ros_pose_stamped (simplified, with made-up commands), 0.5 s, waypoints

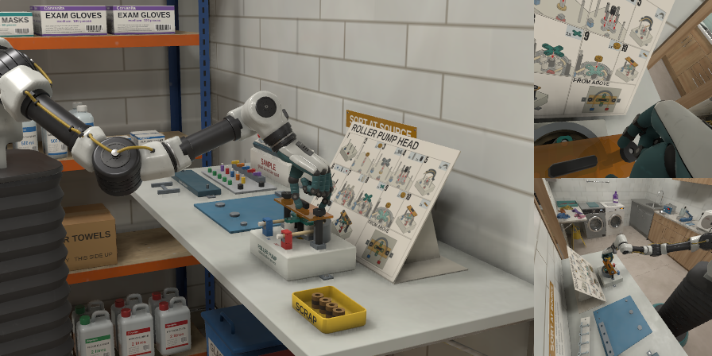R 480 -646 147, 0 1 -100, 62 -79 0, 20, tips 15 21 125, 16 69 125, 6 43 74, -10 40 66, -21 39 60. Base. Camera -452 -1739 554, 58 78 -24, 80 -60 0
pose: {position: {x: 0.4796, y: -0.6457, z: 0.1466}, orientation: {x: -0.945, y: -0.327, z: -0.002, w: 0.003}}
gripper: {position: 0.0204}
thumb: {thumb_x: 0.0147, thumb_y: 0.0210, thumb_z: 0.1246}
index: {index_x: 0.0164, index_y: 0.0695, index_z: 0.1253}
middle: {middle_x: 0.0065, middle_y: 0.0434, middle_z: 0.0738}
ring: {ring_x: -0.0097, ring_y: 0.0401, ring_z: 0.0656}
little: {little_x: -0.0215, little_y: 0.0391, little_z: 0.0597}
base: {forward: 0.0000, left: 0.0000, turn_left: 0.000}

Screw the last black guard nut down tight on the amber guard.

pose: {position: {x: 0.4775, y: -0.6706, z: 0.1435}, orientation: {x: -0.799, y: -0.601, z: 0.002, w: 0.001}}
gripper: {position: 0.0212}
index: {index_x: 0.0143, index_y: 0.0732, index_z: 0.1251}
middle: {middle_x: 0.0064, middle_y: 0.0434, middle_z: 0.0740}
little: {little_x: -0.0214, little_y: 0.0394, little_z: 0.0598}
base: {forward: -0.0003, left: -0.0003, turn_left: -0.001}
